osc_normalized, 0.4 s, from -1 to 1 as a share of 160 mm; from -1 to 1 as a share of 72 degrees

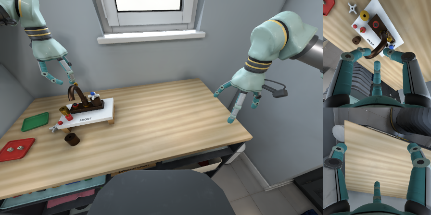R 439 -282 202, 0 0 -100, 0 100 0, 142, tips 0 -82 147, 71 41 147, -71 41 147. L 549 389 258, -3 0 -100, 100 6 -3, 33, tips 0 25 147, 21 -13 147, -21 -12 147. Base. Camera 109 -1 510, 72 -1 -69, -1 -100 0

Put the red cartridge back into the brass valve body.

[0.000, 0.000, 0.000, 0.000, 0.000, 0.000, -1.00, 0.000, 0.000, 0.000, 0.000, 0.000, 0.000, 0.000, 0.000, 0.000, -0.146, 0.168, -0.035, -0.002, 0.000, 0.571, 0.53, 0.000, 0.000, 0.000, 0.000, 0.000, 0.000, 0.000, 0.000, 0.000, 0.000, 0.000, 0.000]
